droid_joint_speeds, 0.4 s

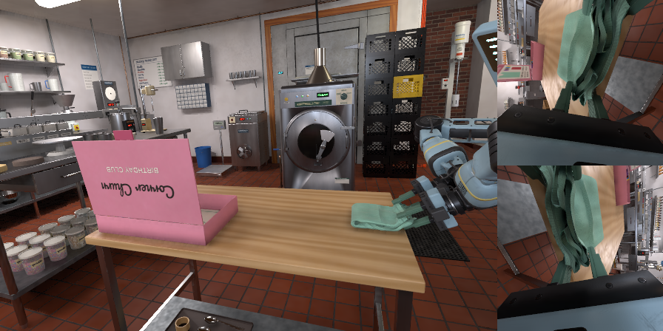R joints 130 24 -116 127 18 -86 26, 543 -65 29, 86 8 -50, 50 -1 87, 30. L joints 141 16 -127 125 24 -82 39, 545 55 32, 87 -8 -49, -49 0 -87, 28. Torso joints 258. Base. Camera 705 952 436, 34 -91 -24, -94 -34 -7

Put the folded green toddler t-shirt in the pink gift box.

[-0.05, -0.01, -0.03, 0.01, -0.06, -0.03, 0.03, 0.89, -0.03, -0.04, -0.05, 0.01, -0.04, -0.03, 0.06, 0.90, 0.002, 0.000, 0.000, 0.000]
